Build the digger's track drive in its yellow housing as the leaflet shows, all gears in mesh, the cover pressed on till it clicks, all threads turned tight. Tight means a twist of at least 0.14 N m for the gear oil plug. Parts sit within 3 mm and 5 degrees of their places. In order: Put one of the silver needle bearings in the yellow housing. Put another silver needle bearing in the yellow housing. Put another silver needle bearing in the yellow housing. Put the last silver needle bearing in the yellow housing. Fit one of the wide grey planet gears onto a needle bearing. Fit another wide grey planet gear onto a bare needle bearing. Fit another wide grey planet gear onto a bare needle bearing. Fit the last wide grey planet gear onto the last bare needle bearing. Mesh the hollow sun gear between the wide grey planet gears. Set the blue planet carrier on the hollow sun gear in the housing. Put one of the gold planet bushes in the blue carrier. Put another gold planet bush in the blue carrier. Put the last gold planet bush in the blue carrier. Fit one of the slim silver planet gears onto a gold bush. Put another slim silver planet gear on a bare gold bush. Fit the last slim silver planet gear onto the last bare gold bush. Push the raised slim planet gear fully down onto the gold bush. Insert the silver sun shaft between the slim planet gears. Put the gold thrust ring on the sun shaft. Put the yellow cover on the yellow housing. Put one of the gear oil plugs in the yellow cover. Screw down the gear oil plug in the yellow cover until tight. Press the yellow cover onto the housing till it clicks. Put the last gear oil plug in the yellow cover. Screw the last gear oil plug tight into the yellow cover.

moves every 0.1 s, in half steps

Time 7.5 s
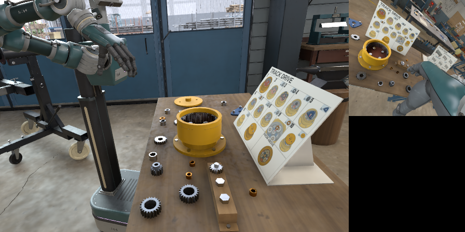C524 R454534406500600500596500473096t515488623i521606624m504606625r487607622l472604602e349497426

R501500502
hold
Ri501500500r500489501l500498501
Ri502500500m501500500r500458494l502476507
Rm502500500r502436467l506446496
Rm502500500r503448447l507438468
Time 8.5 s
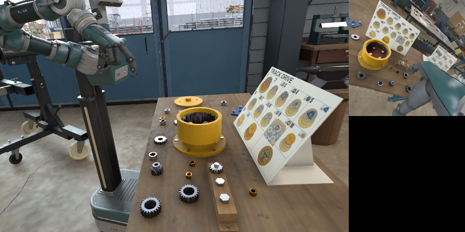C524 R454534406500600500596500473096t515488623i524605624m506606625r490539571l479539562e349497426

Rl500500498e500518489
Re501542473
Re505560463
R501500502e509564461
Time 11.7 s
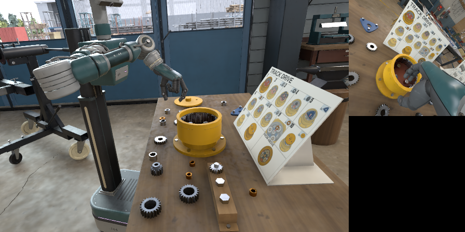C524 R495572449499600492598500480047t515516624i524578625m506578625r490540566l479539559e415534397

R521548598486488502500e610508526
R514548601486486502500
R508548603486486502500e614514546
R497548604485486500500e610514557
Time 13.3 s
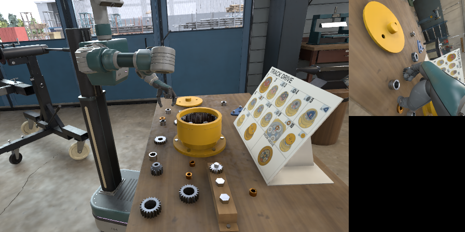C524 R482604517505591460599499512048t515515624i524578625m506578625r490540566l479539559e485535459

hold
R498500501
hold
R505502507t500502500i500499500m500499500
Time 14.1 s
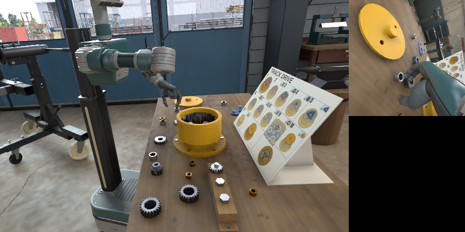C524 R489606521505591460599500512043t515518624i524576625m506576625r490540566l479539560e485536460

R537520525t500498500
R527526517
R513530510
R502526504
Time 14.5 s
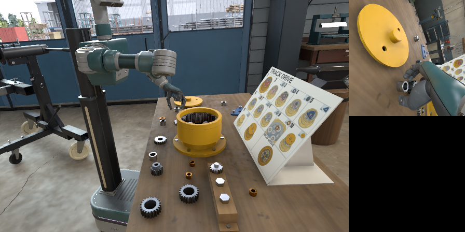C524 R494612523505591460599500512044t515518624i524576625m506577625r490540566l479539560e486538463

hold
R498502501500500500500
hold
Rt500505500i500495500m500495500
Rt500510500i500490500m500489500
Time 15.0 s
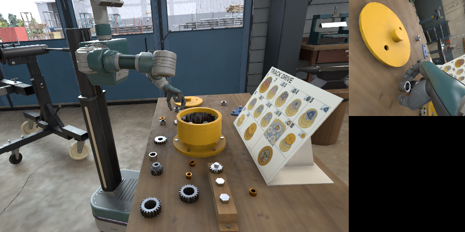C524 R494612523505591460599500512039t515520624i524574625m506574625r490540566l479539560e486539463

Rt500511500i500488500m500488500
Rt500501500i500499500m500499500
Rt501507498i500497499m500497498r500500498l500500498
Rt501515496i499495498m500493497r500500497l501500497
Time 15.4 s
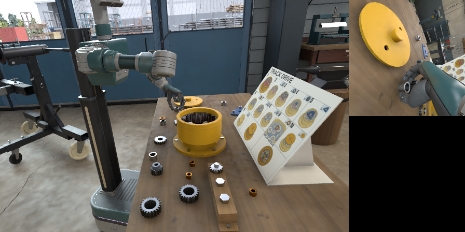C524 R494612523505591460599500512026t516527624i524567625m506568625r490540565l478539559e486539463

Rt502521494i499490497m500489496
Rr500500497l501501497
R498488501t501518495i499491498r500500497e501484502
R498464501500498500500l501500498
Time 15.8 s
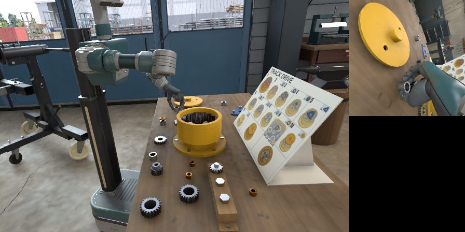C524 R494611523505591460599500512023t516529624i524565625m506567625r490540562l479540556e486538463

R501436493500494500500r500500497l500500498
R507418475500490500500l500500498
R514414452500484500500t500512497i499495499m500492498r500501497l500500498
R520422430500480500500r500501497l500501498
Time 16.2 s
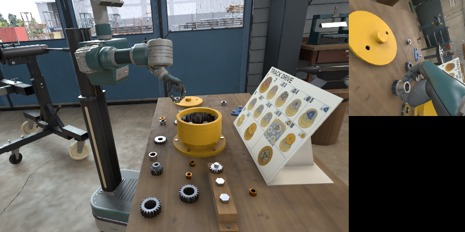C524 R497595516509591460598500521023t516528624i524565625m506567625r490540559l479540553e483528454

R524436415501478502500l500501498e437438381
R525448408501478502500t500513496r500501498e421448375
R528456405500478500500t500516496i499493498m499491497l500501499e407464377
R529464402500476500500t501518495i499492498m499490496r500501499e393480381
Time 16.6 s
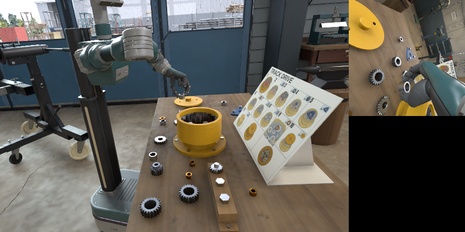C524 R503584497515591462593500537023t515528624i524565625m506567625r490541557l478541551e468517428

R530470399500476500500t501519494r499501499e384490389
R529474398500474500500t501520494i499490498m500488496r499502499e379500404
R529478398500474500500i499490497e380506420
R531482397501474502500e387510436
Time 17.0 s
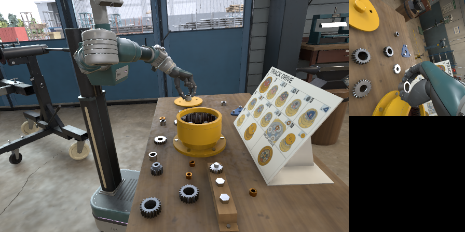C524 R510579475522591466585500553022t515529624i524564625m506567625r490543556l478542551e443516408

R531484397501474502500e399510453
R531488397500474500500
R531492397500476500500
R531494397500476500500
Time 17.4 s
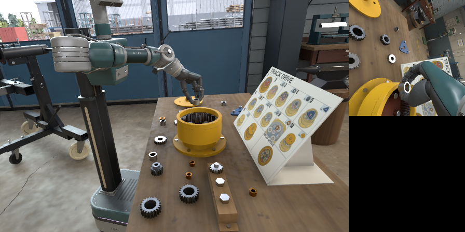C524 R517577453527592470574500567022t515528624i524563625m506567626r490543556l478542551e425518400

R532498399500476500500
R532504399499476498500
R530518404499478498500e487518495
R525538417499482498500e501522497
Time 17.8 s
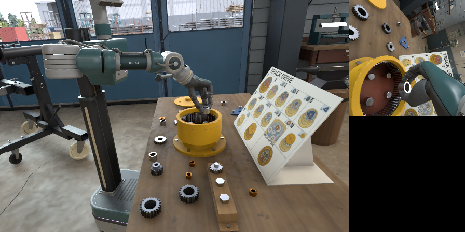C524 R524580431532591474563500577022t515528624i524563625m506567626r490543556l478542551e418522398

R518554442500486500500e508526499
R508560473e511526500
R500546496t502518495i498494499e509518500
R498522505t501514496i498496499m500491497e504508500
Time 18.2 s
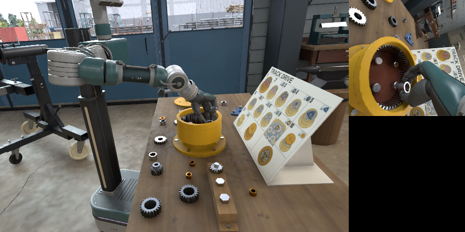C524 R526591425532592476560500580022t515528624i524564625m506567626r490543556l478542551e420526398

R498504505e500500500
hold
Ri499494498
hold
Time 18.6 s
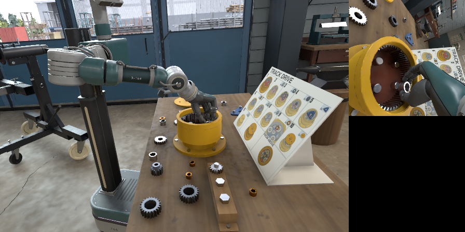C524 R526591425533591476560500580022t515528624i524564625m506567626r490543556l478542551e420526398

hold
hold
R496498506
hold
hold
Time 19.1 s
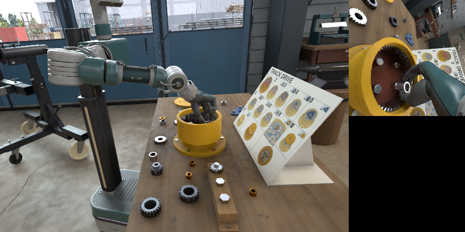C524 R526591426533591476560500580022t515528624i524564625m506567626r490543556l478542551e420526398

R499498503
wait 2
R494504507501500502500
R487512510503500503500
R489514509
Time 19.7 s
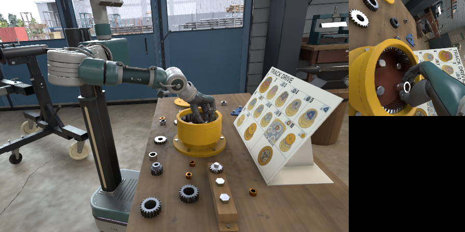C524 R524593427531592477560500580022t515528624i524564625m506567626r490543556l478542551e420527398

R493514505501500502500
R499512503
R499512503
R497508503
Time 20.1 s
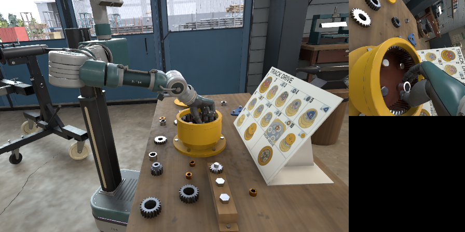C524 R524595427531592477560500580022t515528624i524564625m506567626r490543556l478542551e420527398

R497504503
hold
hold
R497506503
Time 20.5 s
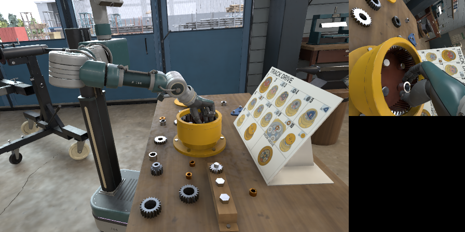C524 R524596427531592477560500580022t515528624i524564625m506567626r490543556l478542551e420528398

R499514503t501511497i499496499m500492497
R499512503t501504499i500499500m500497499
Rt501500500i500501500m500501500
R497500503t500499500i500502500m500501500
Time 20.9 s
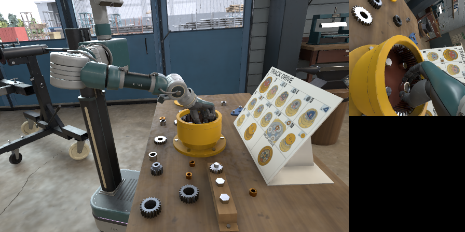C524 R524598427531592477560500580024t515527624i524565625m506569626r490543556l478542551e421528398

Rt500498500i500502500m500502500
Rt500498500i500503500m500502500
Rt500495500i500505500m500504500r500499501l500499501
Ri500505500r500499502l500500503
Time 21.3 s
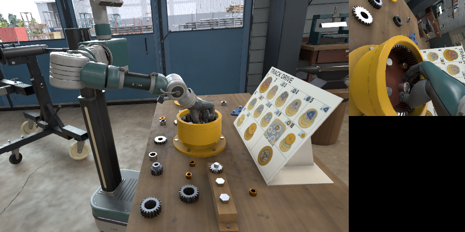C524 R524598427531592477560500580032t515524624i524569625m506572626r490543556l478541552e421528398

Rm500501499r500498506l500499504
Rr500499504l501497504
Ri500501500r501497504l501498505
Rr500498504
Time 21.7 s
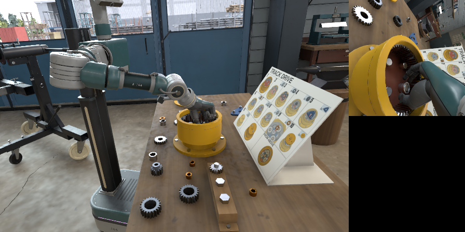C524 R524598427531592477560500580035t515522624i524572625m506572625r490540562l478539557e421528398

hold
Rr500500502l500500502
R499492503r500501501
R497468503r500501501
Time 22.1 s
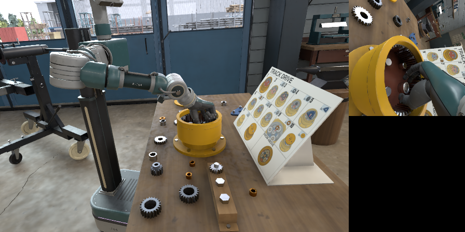C524 R524597427531592477560500580035t515522624i524572625m506572625r490540565l478539560e421528398

R497440503t500497500i500503500m500503500r500501501l501500500
R492414508t500494500i500506500m500506500e487476499
R486406517503500503500r500500501e482472499
R463432545509502511500e482478499
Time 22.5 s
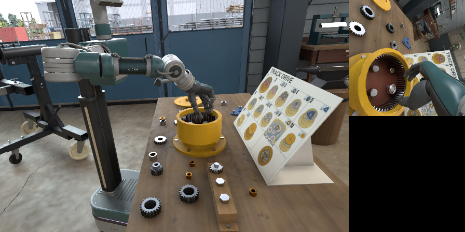C524 R522580429530593479560499580046t515517624i524577625m506577625r490540566l479539560e418524398

R439470570513504520500e480486498
R426496585518506525500
R424504586520506526500
R426510585520506526500
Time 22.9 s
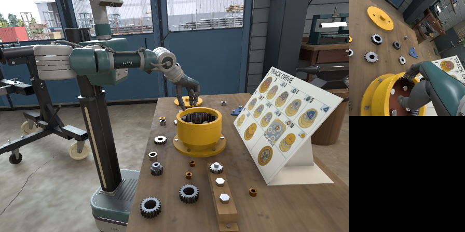C524 R507579446512599490563500578047t515516624i524578625m506578625r490540566l479539560e414522397

R426514585523506527500
R426522585523508527500e490504498
R429528581523508527500e492504497
R431536581523506527500e499510498
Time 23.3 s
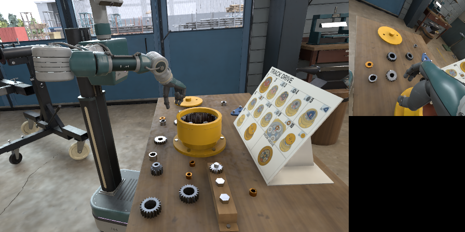C524 R491584464493600506567500574047t515516624i524578625m506578625r490540566l479539560e412523397

R433548575525506526500e502518499
R440564568524506524500
R449574557520506522500
R467574539516504517500
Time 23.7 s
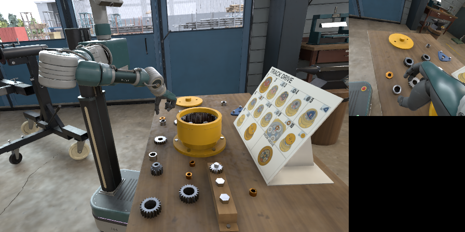C524 R478598478477595523570500571047t515516624i524578625m506578625r490540566l479539560e414527397

R483562521511504510500
R493538510507502506500
hold
R499500503
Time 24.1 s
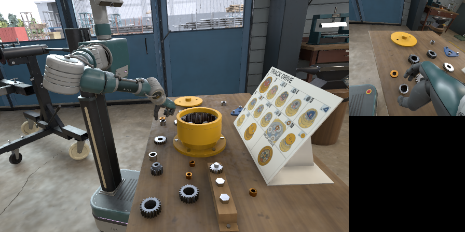C524 R477604479474593527571500570047t515516624i524578625m506578625r490540566l479539560e417531397

hold
hold
hold
R502518505t500503500i500499500m500499500
R506536508t501510499i500496500m500496499r500501498l500500499e521506504
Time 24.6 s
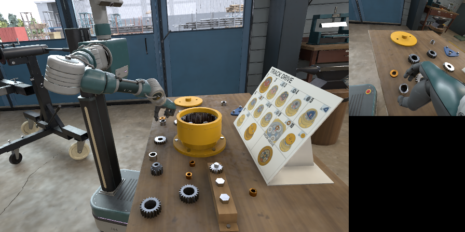C524 R477607480474593527571500571045t515517624i524577625m506577625r490540566l479539560e417531397

R506542508t500504500i500499500m500499500r500501500l500501500
R502534505t500498500l500500501
R497520503i500501500r500500501l500500501
hold
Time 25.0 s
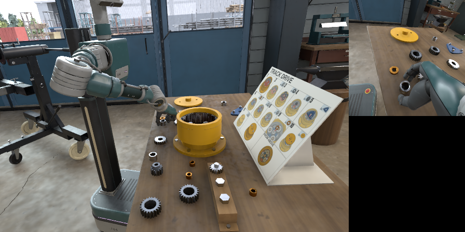C524 R478613480474593527571500571044t515518624i524576625m506576625r490541566l479539560e421533398

hold
R499500503t500503500i500498500m500498500
Rt500509500i500492500m500492500
Rt500512500i500488500m500489500
Rt500510500i500489500m500489500
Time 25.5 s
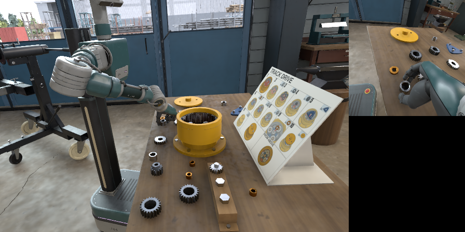C524 R478613480474593527571500570030t515524624i524570625m506570625r490541566l479539560e421533398

Rt500504500i500498500m500499500l500500499
Rt501510497i499497498m500497498r500500497l500500497
Rt502518494i499494497m500494497l501500497
Ri499492498r500500497
